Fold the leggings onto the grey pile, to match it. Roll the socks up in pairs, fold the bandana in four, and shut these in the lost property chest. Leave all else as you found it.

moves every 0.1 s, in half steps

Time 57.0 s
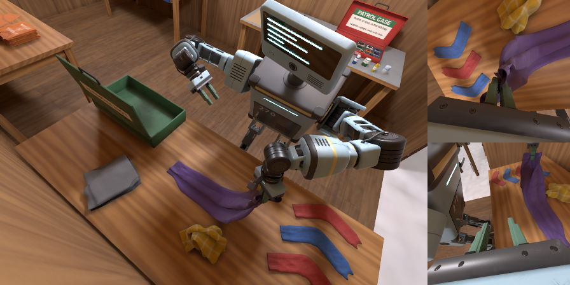C554 R515660425567557453443500418040e483653524 L562676319508597477464525590007e633611336

hold
hold
hold
hold
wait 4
L501494501499502501500
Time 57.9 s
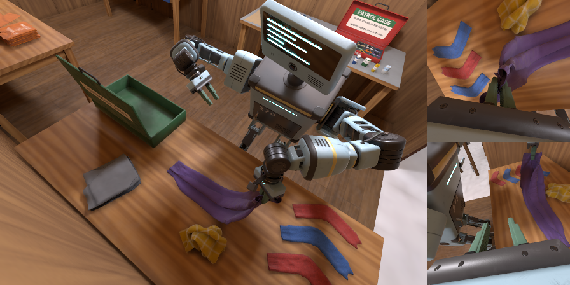C554 R515660425567558453443500418040e483653524 L562676318508597477464524590007e633611336

L502470504494508500500
L502442510490512496500e506480511
L503430514487514493500e503482511
L506434514487516493500
L509436511487516496500
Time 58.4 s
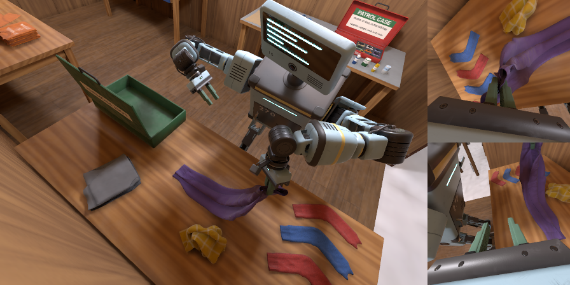C554 R515660425567557453443500418040e483654524 L563661321508594467476534591007e635607338

L512436508487516499500
L513436509487516499500e523484505
L515438511487518499500e523490502
L514438508487518499500
L517436508487518499500
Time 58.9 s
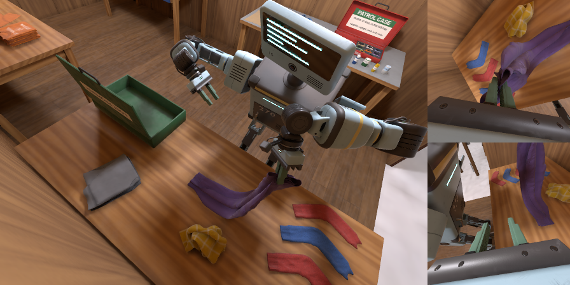C554 R515660425567558453443500418040e483654524 L567644324502589455491545589007e641601340

L519436509487516499500
L520438508487516499500e528494499
L521438506487518499500e530496498
L523440505489518500500
L523438508486516500500
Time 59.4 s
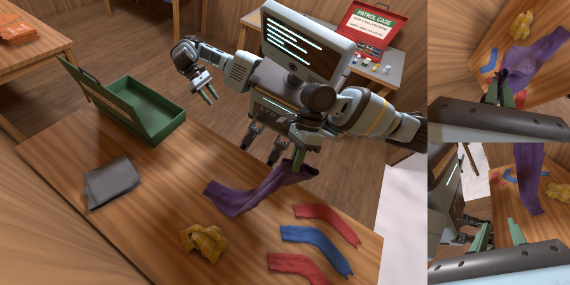C554 R515660425567558453443500418040e483653524 L572627326494583445505555583007e649598342

L523438508486516500500e528492505
L523440508487518499500e524502498
L523442505487518499500
L521442504487518499500
L523442505489516500500
